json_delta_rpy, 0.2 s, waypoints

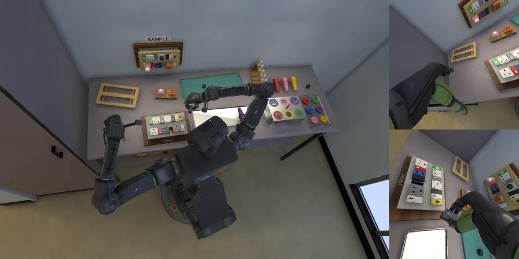R 374 -82 139, 2 -1 -100, 65 76 1, 17, tips 14 31 124, 23 63 125, 6 63 125, -10 42 56, -22 42 51. L 302 357 305, 0 0 -100, -100 0 0, 96, tips 15 12 123, 21 -106 124, 4 -106 125, -13 -107 122, -28 -104 102. Base. Camera -248 322 1377, 35 -26 -90, -40 -91 11

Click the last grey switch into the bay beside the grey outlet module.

{"right": {"position": {"x": -22.3, "y": 59.8, "z": 1.4}, "rotation": {"roll": 0.4, "pitch": 0.5, "yaw": 10.5}, "grip": 0.02, "thumb": {"thumb_x": 4.2, "thumb_y": 31.0, "thumb_z": -13.5}, "index": {"index_x": -2.4, "index_y": -18.1, "index_z": -7.0}, "middle": {"middle_x": -0.4, "middle_y": -15.0, "middle_z": -7.0}, "ring": {"ring_x": -0.5, "ring_y": -0.5, "ring_z": 0.6}, "little": {"little_x": 0.5, "little_y": -0.4, "little_z": 0.3}}, "left": {"position": {"x": 0.0, "y": 0.5, "z": -0.3}}, "base": {"forward": -0.1, "left": 0.1, "turn_left": 0.0}}
